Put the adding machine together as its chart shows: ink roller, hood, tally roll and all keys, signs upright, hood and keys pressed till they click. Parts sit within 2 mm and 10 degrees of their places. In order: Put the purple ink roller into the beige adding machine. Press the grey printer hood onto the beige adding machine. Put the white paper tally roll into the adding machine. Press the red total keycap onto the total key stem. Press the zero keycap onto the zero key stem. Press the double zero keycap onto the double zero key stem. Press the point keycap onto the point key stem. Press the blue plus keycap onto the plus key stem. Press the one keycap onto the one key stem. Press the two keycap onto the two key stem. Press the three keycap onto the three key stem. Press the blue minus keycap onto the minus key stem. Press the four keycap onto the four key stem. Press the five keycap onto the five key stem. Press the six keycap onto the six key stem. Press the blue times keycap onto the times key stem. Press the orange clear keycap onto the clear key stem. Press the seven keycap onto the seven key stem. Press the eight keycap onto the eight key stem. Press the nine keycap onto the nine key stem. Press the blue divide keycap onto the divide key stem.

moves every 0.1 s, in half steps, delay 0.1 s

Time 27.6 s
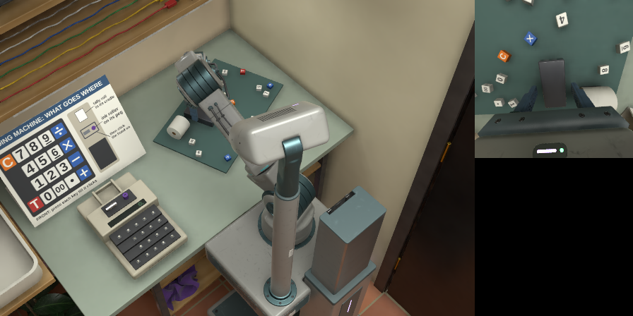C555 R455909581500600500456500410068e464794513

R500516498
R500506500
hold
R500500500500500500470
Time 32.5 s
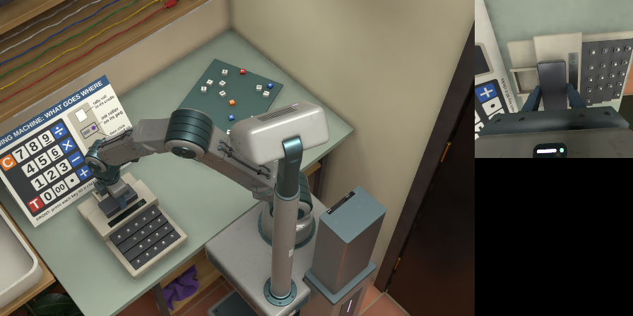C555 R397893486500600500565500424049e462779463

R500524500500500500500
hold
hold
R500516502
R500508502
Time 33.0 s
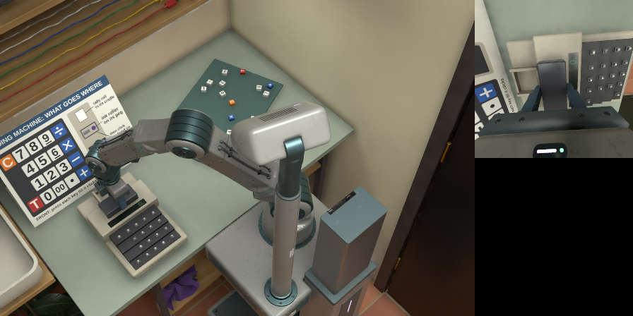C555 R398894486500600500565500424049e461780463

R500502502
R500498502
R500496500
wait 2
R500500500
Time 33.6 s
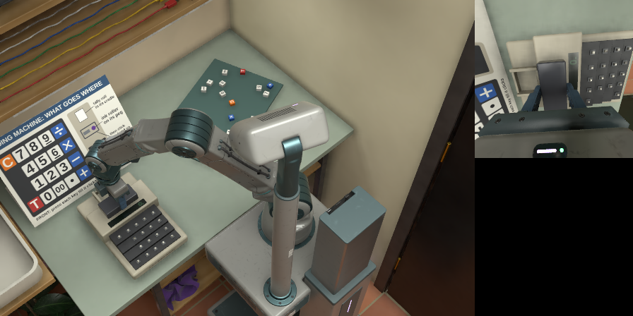C555 R398894486500600500565500424049e462779463

hold
hold
hold
R500500500500500500519
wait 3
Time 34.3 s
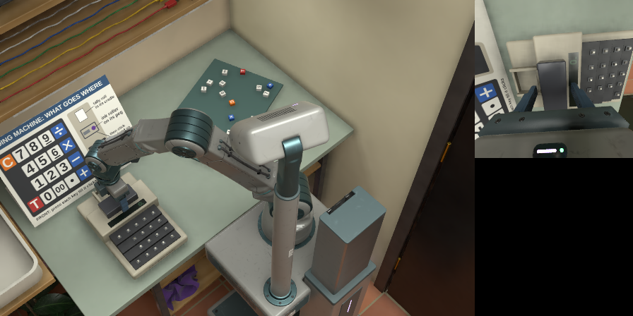C555 R397894486500600500565500424068e462779463

R503490504
R506466511500504500500
R517450533500510500500
R534456569500522500500
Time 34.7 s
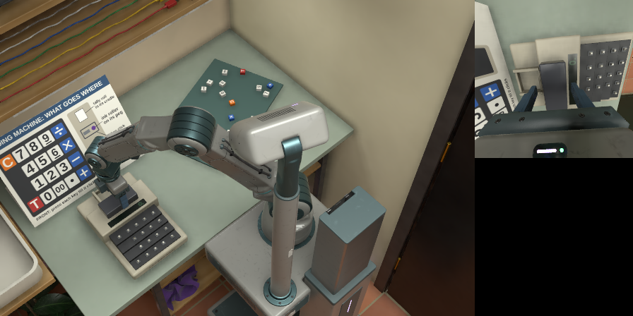C555 R399888489500600500563500422068e465777464

R548476599500536500507
R557498611500548500500
R557512613500554500500e501504535
R557518615500560500500e491510534
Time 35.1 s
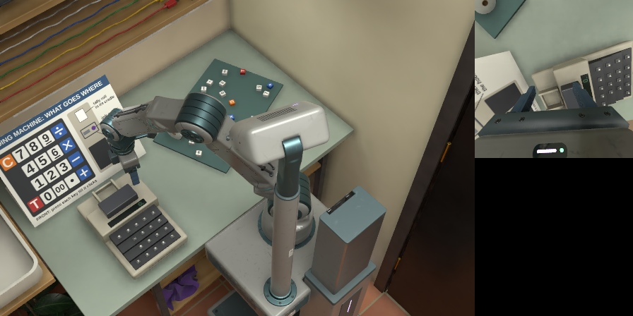C555 R410886512500600500534500406075e468775472

R557518615500562500500e487512539
R559516615500562500500e486516544
R557516615500560500500
R557516615500558500500
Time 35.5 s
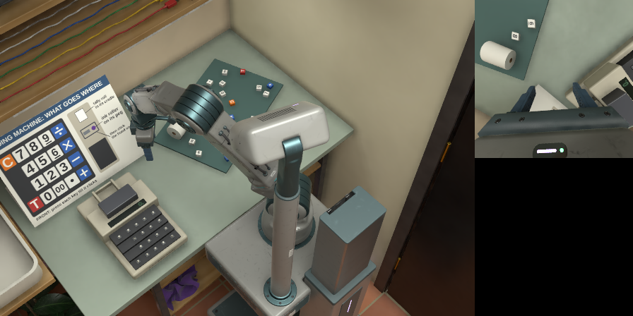C555 R422889537500600500489500401075e466778481

R557518615500554500500
R557520611500546500500
R550524596502534500500
R534526569502520500500e484530542
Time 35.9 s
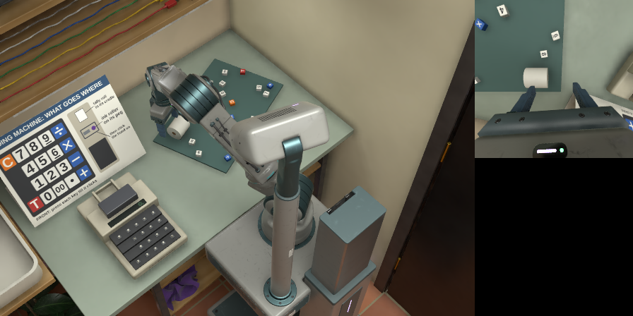C555 R434894560500600500456500410075e463784494

R518522539500510500500
R507512517
R503502504
hold
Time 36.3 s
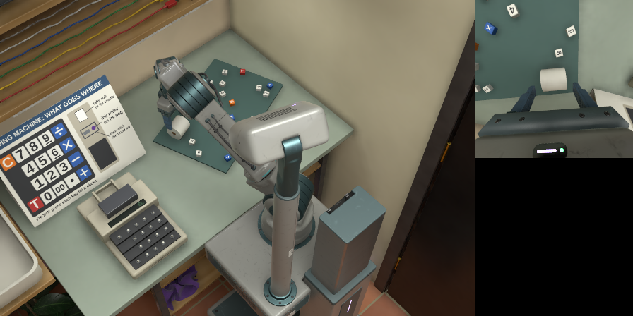C555 R436897565500600499452499412075e461788498

hold
hold
hold
hold
R500522500
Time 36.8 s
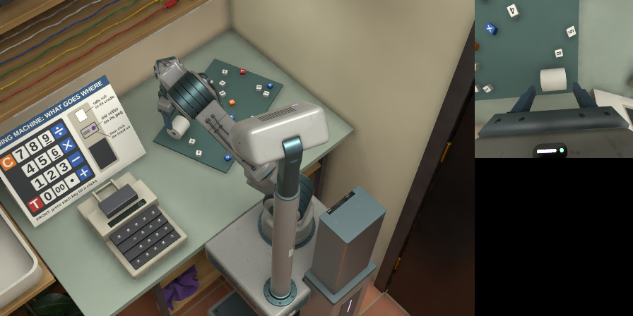C555 R436897565500600500452500412075e461787498

R502544500500498500500
R502552500
R500544500
R500526500
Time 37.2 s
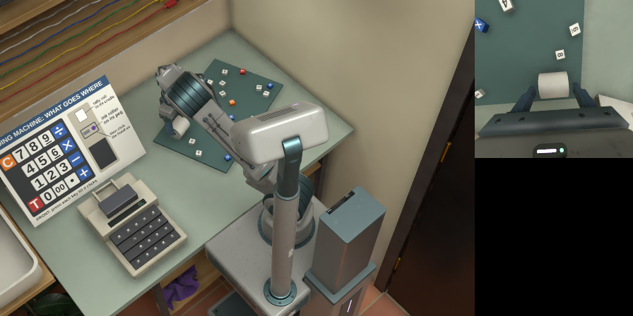C555 R436906565500600500453500412075e459791501

R500510500
hold
R500500500500500500471
hold
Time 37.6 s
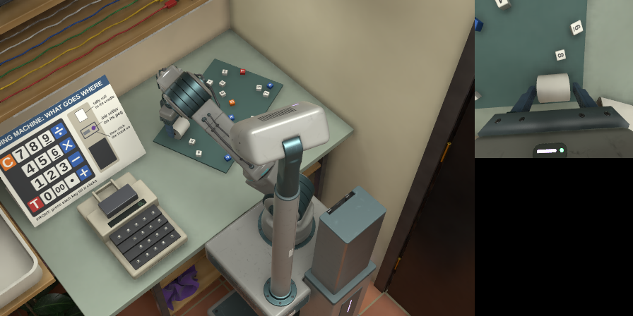C555 R436908565500600500453500412074e458792502

hold
hold
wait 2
R497470496
R491440487500502500500
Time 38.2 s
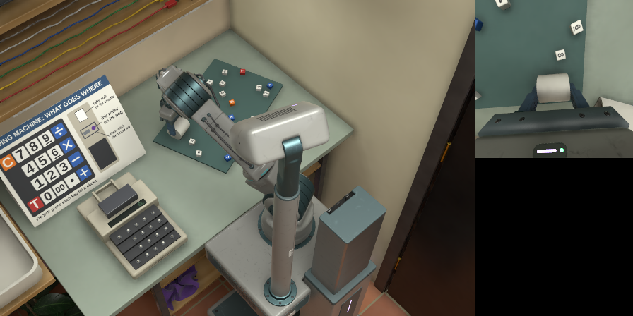C555 R436907565500600499453500412056e459791501

R472420461500506500500
R448420433500510500500e506464425
R429438410500514500500e496472417
R421460399500516500500e490484420
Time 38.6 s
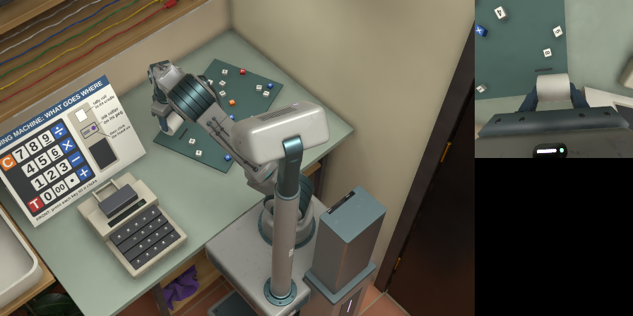C555 R428891555500600500448500415056e461783487

R418474396500518500500
R418476394500518500500
R417474392500518500500
R418474394498520500500
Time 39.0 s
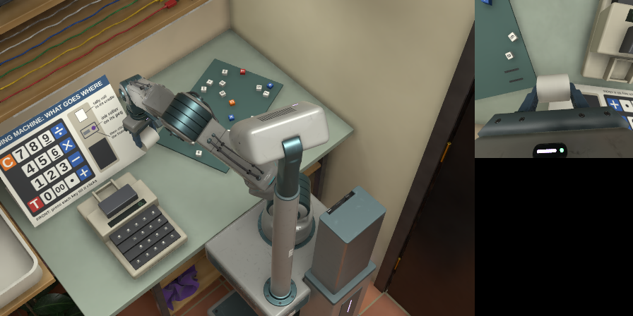C555 R411885532500600501437500422056e459782471

R418476394498518500500e484512438
R418484396498516500500
R423510401500514500500
R435536417500512500500
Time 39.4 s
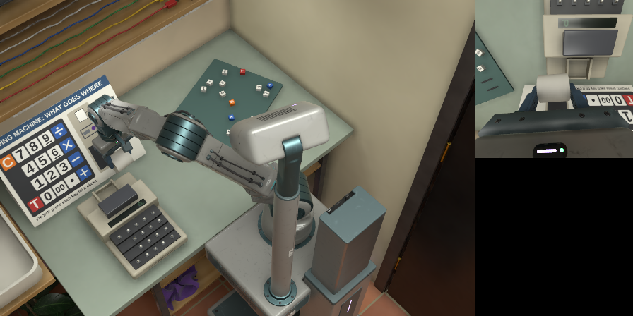C555 R394881509500600500427500431056e455786459

R459552447500508500500
R481552477
R497532496
hold
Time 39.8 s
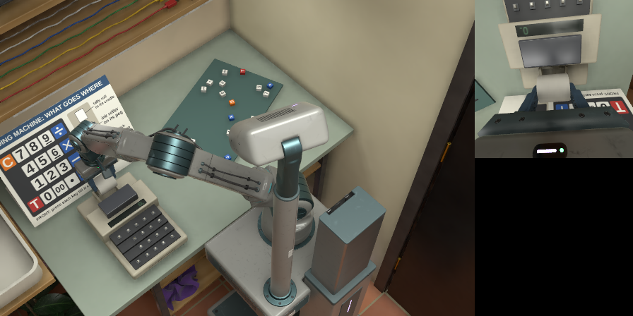C555 R386890500501600501424501435056e450791456

hold
R500498500
hold
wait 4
R500510502
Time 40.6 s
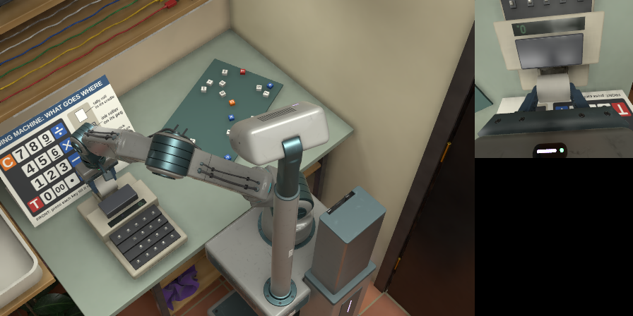C555 R386892500500600500424500435056e450791456

R500520502
R500528502
R500528502e487514498
R500526500e489514496
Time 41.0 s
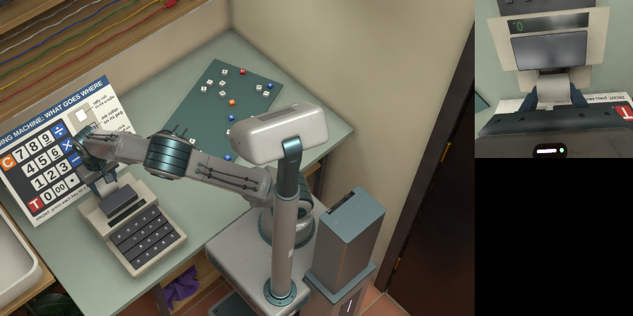C555 R386897500500600500424500435056e448794456

R500522500e492510500
R502514500e494506501
R502510500e496504501
Re498504500
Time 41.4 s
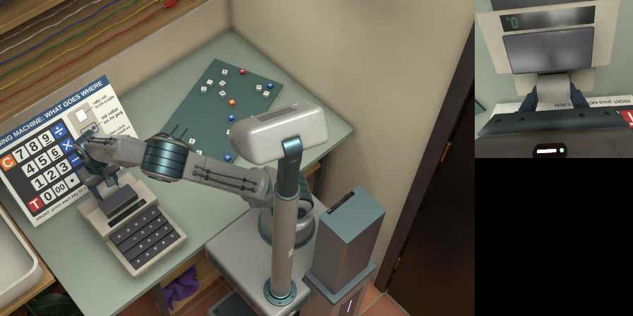C555 R386901500500600500424500435056e446795456

R500502500
hold
R500502500500502500500
hold
R500502500500500500500
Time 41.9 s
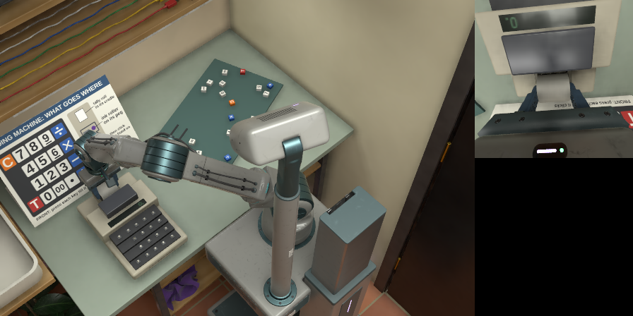C555 R386901500500600500424500435056e447795456

hold
R500502500500500500526
hold
hold
hold
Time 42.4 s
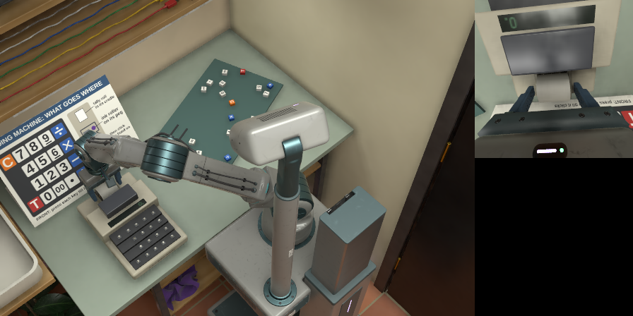C555 R386901500500600500424500435082e446796456

R500494500
R502470502
R505442507500502500500
R524420528500506500500
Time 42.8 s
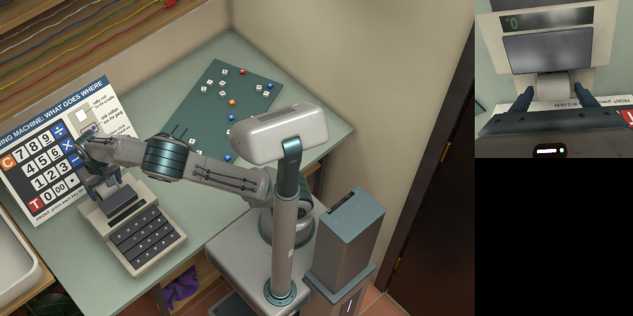C555 R386897500500600500424500435082e449793456

R543416555500510500500
R565444581500512500500e532464528
R578480597500514500460e521476537
R584504604500516498460e513486546
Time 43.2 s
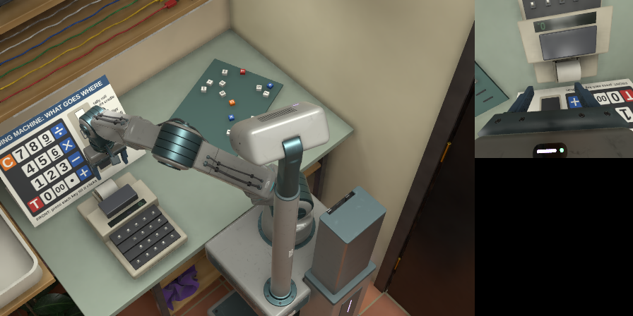C555 R397883513500600500419500441082e456785462

R584510606500516498460e509492553
R586512605500518500484e507496556
R586512603500518500500e505500556
R586512603500520500500e504506560
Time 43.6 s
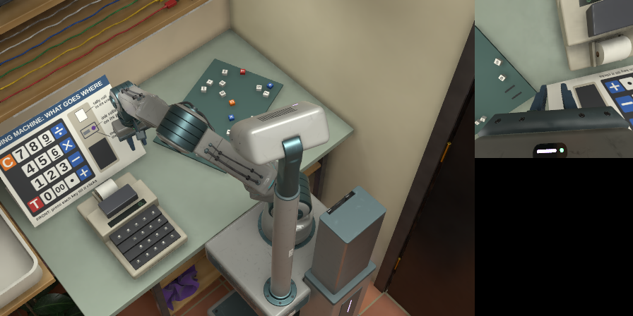C555 R415885536500600500412500452028e458783474

R584512606500520500500e503510565
R584512606500520500500
R586512605502522500500
R586512603502522500500
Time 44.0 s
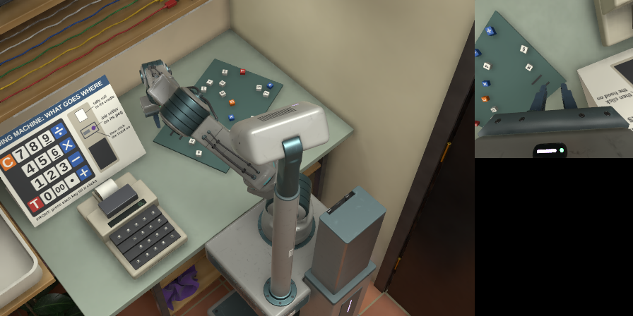C555 R433888559500600499406500466028e459786489

R584512604500520500500e505528576
R584512606500520500500
R584512606502520500500
R586512603502520500500
